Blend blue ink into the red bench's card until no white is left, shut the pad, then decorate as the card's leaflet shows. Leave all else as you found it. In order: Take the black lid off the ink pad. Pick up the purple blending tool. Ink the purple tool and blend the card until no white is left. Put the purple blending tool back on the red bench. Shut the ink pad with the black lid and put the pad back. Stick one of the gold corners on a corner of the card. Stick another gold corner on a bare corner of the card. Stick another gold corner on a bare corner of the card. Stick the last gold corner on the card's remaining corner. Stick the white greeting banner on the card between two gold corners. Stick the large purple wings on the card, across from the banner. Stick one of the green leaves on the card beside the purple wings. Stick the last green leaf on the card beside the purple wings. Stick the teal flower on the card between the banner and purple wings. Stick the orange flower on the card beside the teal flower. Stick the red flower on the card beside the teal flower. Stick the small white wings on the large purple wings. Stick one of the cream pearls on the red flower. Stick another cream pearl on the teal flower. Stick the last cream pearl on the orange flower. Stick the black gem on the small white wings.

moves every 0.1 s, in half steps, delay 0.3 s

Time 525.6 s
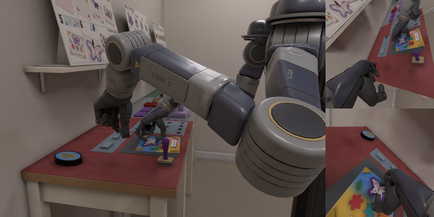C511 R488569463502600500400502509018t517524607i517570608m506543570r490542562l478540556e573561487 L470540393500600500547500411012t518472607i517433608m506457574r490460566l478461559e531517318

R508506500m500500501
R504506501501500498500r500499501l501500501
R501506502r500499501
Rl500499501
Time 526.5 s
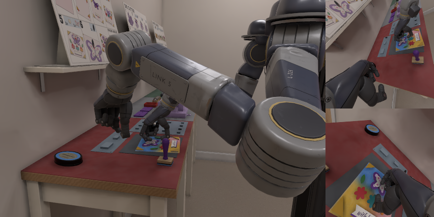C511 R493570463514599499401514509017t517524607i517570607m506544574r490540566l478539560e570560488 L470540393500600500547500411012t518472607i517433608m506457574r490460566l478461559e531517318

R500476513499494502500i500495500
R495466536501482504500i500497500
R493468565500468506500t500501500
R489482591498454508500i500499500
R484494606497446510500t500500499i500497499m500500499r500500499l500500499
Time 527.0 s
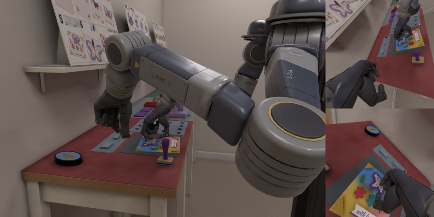C511 R493567464514599499401514507011t517529607i517565608m506544574r490540566l478539560e569559488 L470540393500600500547500411012t518472607i517433608m506457574r490460566l478461559e531517318

R483498612496442511500t500501500i500499500m499500500r500501500l501500500
R486500609496444511500m500500501r500501500
R487502596497452510500i500501500m500500501
R490508572498462508500
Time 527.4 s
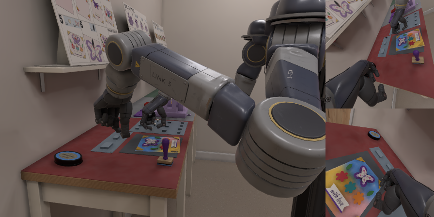C511 R490563482508600502403508475008t517530606i518563608m506544574r490540566l478539559e569559493 L470540393500600500547500411012t518472607i517433608m506457574r490460566l478461559e531517318

R495514543499478504500r500499500
R500514519499490502500
R502508507
hold
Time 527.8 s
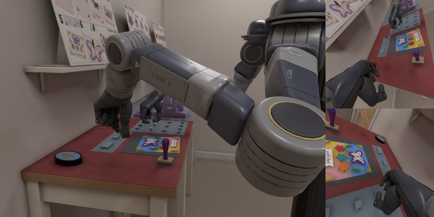C511 R486564502501600501418501443007t517531607i518563608m506543574r490541566l479539560e566556501 L470540393500600500547500412012t518472607i517433608m506457574r490460566l478461559e531517318

hold
hold
R501508498
R499518498
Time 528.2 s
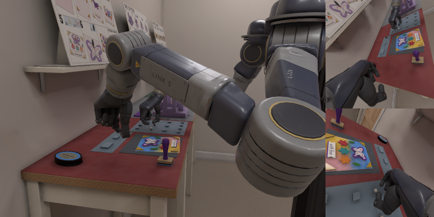C511 R486566505500600500421500439007t517531607i518563607m506543574r490540566l479539560e566555502 L470540393500600500547500411012t518472607i517433608m506457574r490460566l478461559e531517318

R501522498499500498500
R502520501
R502512501
hold
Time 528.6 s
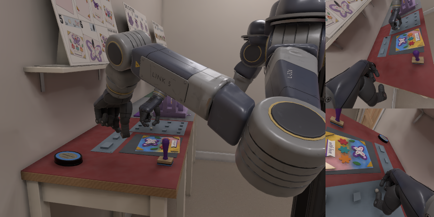C511 R486569504500600500421500439007t517531607i518563607m506543574r490540566l479539560e566556502 L470540393500600500547500411012t518472607i517433608m506457574r490460566l478461559e531517318

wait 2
Rt500505500i500495501
hold
Ri501495500
Rt501498499i501494499
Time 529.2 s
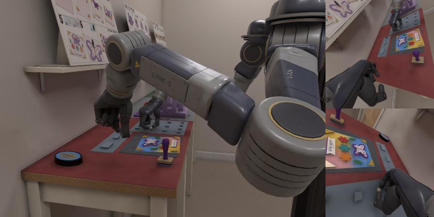C511 R486571504501600500421501439007t517531607i518563607m506543574r490540566l479539560e567556501 L470540393500600500547500411012t518472607i517433608m506457574r490460566l478461559e531517318

Ri501494499
Ri500497500
Rt500502499i500499498m500500499
Rt500505498i500497497m500500497r500500497l500500498
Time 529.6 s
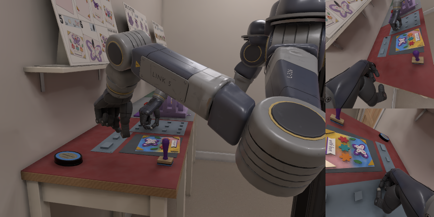C511 R486571505501600500421500439001t517534607i519557608m506543574r490540566l479539560e567556501 L470540393500600500547500411012t518472607i517433608m506457574r490460566l478461559e531517318

R502492501
R502480501i501495498m500500497r500500497l501500497
R504470487m500500497r500500497
R510464461501498502500m500500497r500500497l501500497
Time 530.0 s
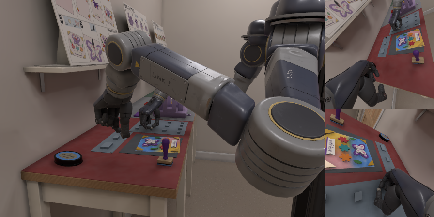C511 R486571504501600500421501439001t518534606i519556608m506544572r490540564l479539558e567556501 L470540393500600500547500412012t518472607i517433608m506457574r490460566l478461559e531517318

R519470432500494500500m500500497r500500497
R526486410500494500500
R528498394500494500500i501494497m500500497r500501497l500500498
R528500389500494500500
